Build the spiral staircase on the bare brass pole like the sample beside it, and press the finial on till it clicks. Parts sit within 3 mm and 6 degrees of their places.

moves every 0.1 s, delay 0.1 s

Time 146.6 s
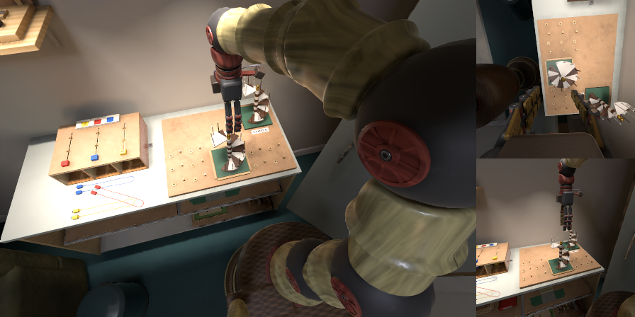C561 R493633360501600501478499597070e536531269

R502498500
hold
hold
hold
hold
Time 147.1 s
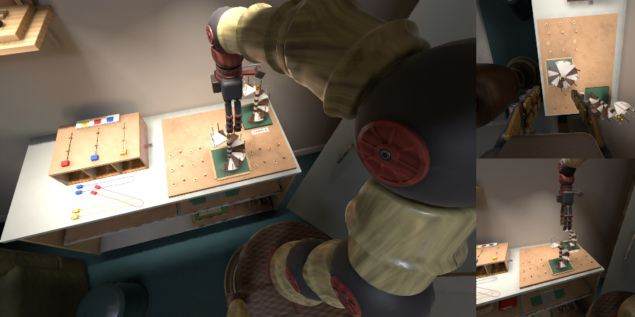C561 R493633360501600501478499597070e536531269

hold
hold
hold
hold
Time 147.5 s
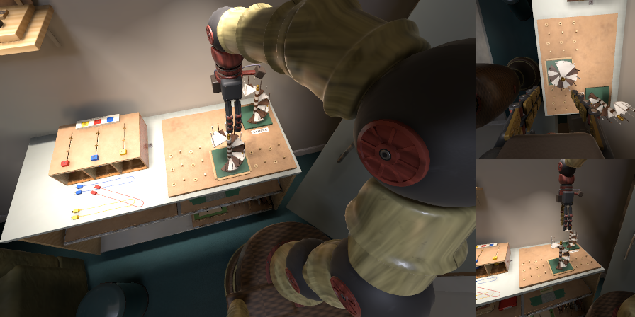C561 R493633360501600501478499597070e536531269

hold
hold
hold
hold
hold
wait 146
done
